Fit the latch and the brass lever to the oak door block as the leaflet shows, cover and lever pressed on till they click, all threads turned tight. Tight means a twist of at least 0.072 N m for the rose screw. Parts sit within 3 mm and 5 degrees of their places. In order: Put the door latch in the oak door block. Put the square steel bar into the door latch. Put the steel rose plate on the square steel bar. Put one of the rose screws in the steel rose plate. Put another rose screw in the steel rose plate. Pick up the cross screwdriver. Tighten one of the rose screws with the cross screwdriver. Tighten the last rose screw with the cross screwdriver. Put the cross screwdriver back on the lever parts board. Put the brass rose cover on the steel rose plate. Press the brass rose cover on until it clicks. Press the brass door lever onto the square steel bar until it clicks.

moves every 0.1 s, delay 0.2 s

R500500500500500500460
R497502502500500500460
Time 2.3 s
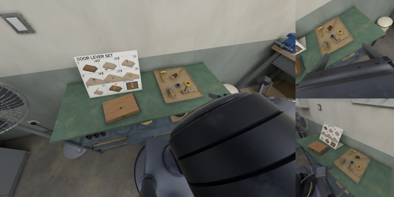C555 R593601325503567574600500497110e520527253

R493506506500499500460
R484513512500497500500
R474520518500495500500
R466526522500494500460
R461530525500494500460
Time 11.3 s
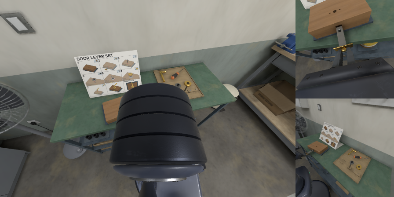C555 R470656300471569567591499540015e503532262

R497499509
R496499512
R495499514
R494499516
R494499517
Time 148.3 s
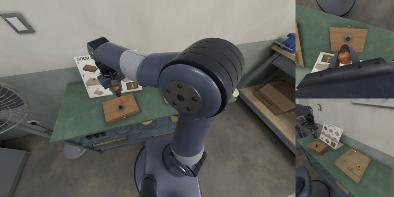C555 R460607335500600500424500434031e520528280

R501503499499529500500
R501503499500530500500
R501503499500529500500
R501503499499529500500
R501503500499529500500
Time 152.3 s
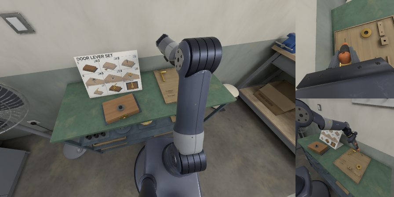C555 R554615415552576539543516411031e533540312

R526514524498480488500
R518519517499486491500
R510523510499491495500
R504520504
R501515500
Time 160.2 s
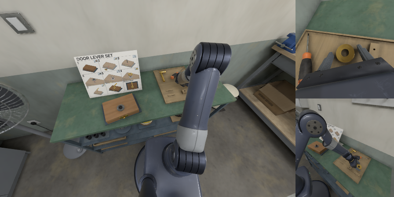C555 R588657399555569548566500425078e549548322

R500500499500500500460
R500499499500500500460
R500499499500500500460
R500499499501500500460
R500499499501500500490
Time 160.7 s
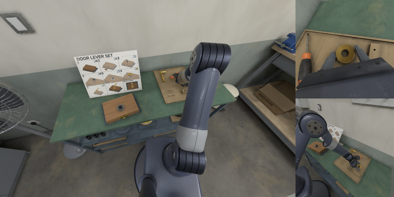C555 R588657400555569548566499425060e549548322

R500500499500500500490
R500500499500500500490
hold
hold
hold
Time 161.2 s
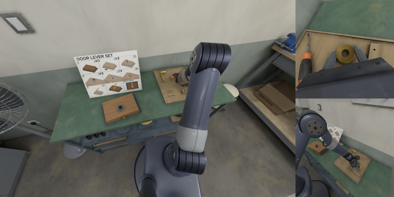C555 R588657399555568548566500425058e549548322

hold
R500493499
R498485498500499500500
R485476494499495500500
R470473489498492501500
R457474484497489501500
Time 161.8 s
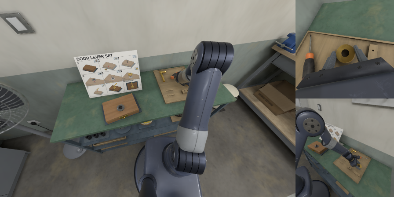C555 R587653399554568549567500426058e549547320

R450479480497486501500
R447483478497485501500
R446485477497485500500
R445486475498485500500
R445487475499485501500
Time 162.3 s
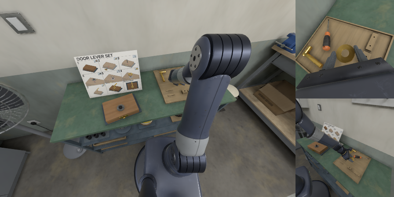C555 R562641389541572556583497444058e540535304

R446487475499486502500
R446487475500486502500
R446487474501486502500
R447487474501486501500
R446487474501486501500
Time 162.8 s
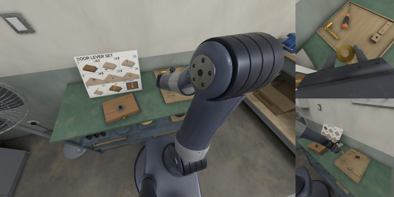C555 R532633376524572565595498468058e534528286

R446487474501486502500
R447487473501486503500
R446487473502485503500
R446489472502485502500
R446491471502484502500
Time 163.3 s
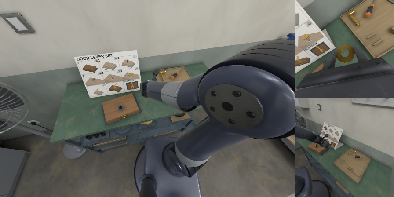C555 R503626361504571570600501493058e534525272

R445494470502483502500
R446498470501482502500
R446504471501481500500
R448511472501480499500
R453521474501481499500
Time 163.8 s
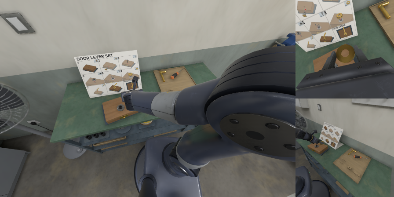C555 R473623345480568570597503524058e533525267

R462529478500484499500
R478528487499490499500
R492523494
R499516498500499500500
R500510500
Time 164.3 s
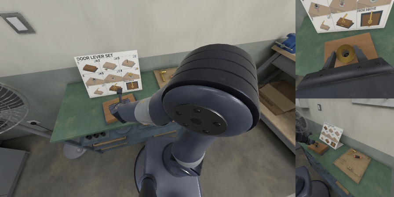C555 R454636335465569563587500549058e520527273

R501505500
hold
R501500500
hold
hold
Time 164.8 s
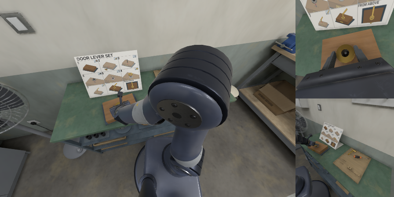C555 R454640334464569563587500549058e516529275

hold
hold
hold
R502500501
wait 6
R501500500
R501503500
R501505500
R501505500500499499500
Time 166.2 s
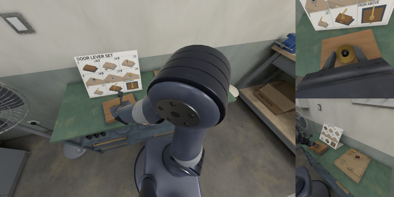C555 R454640335464569563587500549058e515529275

R502504499
R501503500
R501503500
R501504500
R501503500
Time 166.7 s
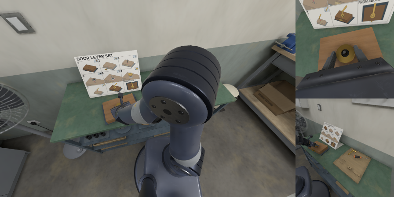C555 R454643335464569563587499550058e513530277

R501503500
R501503499
hold
hold
hold
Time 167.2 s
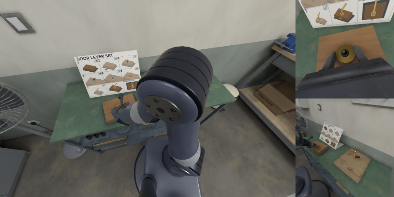C555 R454645335464569563587499550058e511531278

R501502500
R501505500
R502507500
R502509500
R502511500
R501511500
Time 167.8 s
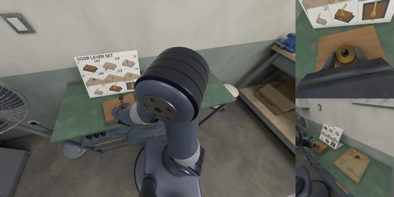C555 R454646335464568564586499550058e510531278

R502511500
R502511500
hold
hold
R502507500
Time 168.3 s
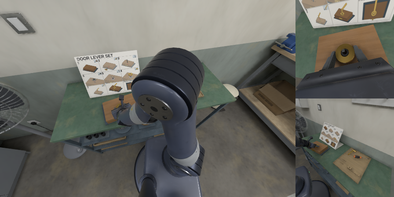C555 R454646335463567564586499550057e509532279

R502503500
R502502500
hold
hold
R501501500
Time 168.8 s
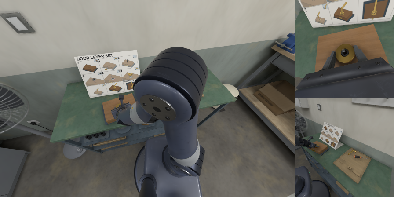C555 R454646335464569563587499550058e510531279

R501500500500500500513
hold
hold
hold
R501499500
R501496500
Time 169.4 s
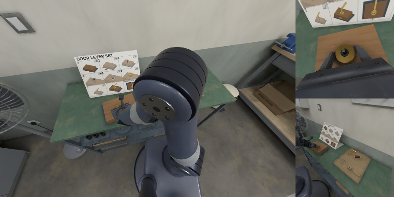C555 R454646335464569563587499550071e510531279

R501491500
R501489500
R501490500499500501500
R501492500
R502494500
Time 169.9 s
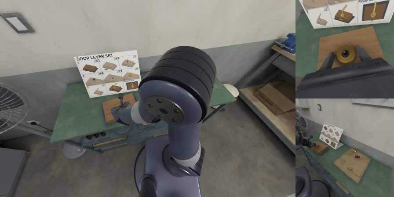C555 R454643335464569563586499550071e512530277

hold
R501499500
R501499500500500500463
hold
hold
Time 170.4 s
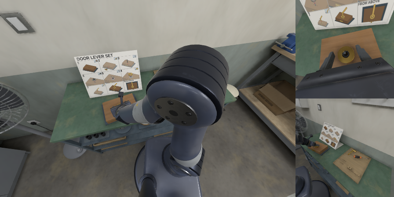C555 R454641335463569563587500550071e515529276

hold
hold
hold
R500500500
R500503500
